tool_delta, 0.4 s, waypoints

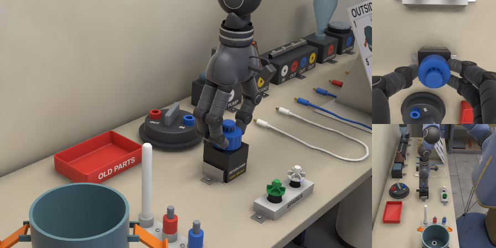R 102 524 994, 0 100 0, -70 0 -71, 44, tips 0 -35 176, 15 31 177, -15 32 178. Camera 616, 2 46 89, 100 -4 0

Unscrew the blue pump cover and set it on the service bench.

R500501499500500408485t500530489i500479494m500476493
